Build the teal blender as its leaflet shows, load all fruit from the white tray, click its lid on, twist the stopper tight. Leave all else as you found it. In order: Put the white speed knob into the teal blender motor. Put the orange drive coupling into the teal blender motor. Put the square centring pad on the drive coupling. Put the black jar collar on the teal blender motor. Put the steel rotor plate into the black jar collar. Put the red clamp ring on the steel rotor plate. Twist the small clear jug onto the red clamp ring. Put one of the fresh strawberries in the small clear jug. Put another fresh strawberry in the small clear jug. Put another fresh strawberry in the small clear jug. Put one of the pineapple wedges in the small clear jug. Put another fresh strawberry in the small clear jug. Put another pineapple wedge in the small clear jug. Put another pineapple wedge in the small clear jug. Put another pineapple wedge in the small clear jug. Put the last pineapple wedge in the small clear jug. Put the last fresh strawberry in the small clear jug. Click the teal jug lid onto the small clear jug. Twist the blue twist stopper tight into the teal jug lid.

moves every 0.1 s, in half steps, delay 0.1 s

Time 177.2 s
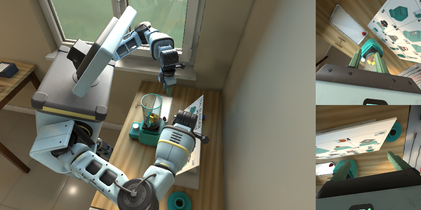C548 R531698353501600500484500401108e492643286 L518687436500600500532500405039e488636504

L501602530500472500500e493542526
L494604522498472499500
L493606515498472499500
L492608509500472500500
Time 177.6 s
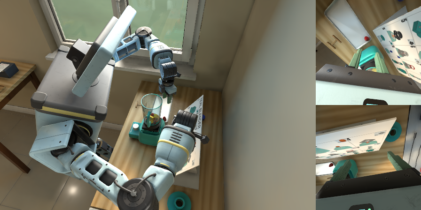C548 R531698353501600500484500401108e492643286 L518710442500600500552500415039e486646511

L493606505500474500500e507548498
L495604503500478500500e507546495
L496598502500482500500e508546491
L499576502
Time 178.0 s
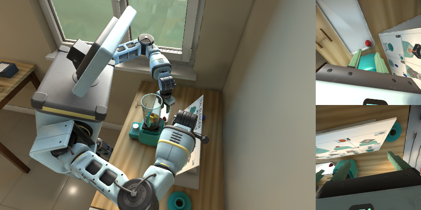C548 R531698353501600500484500401108e492643286 L516733443499600500567501426039e487657511

L500552500
L500526500
hold
hold
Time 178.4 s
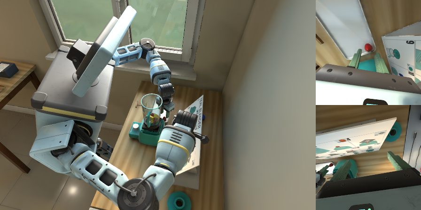C548 R531698353501600500484500401108e492643286 L516743443500600500569500427039e488664510

hold
hold
L502520501
L502542501
L500546500
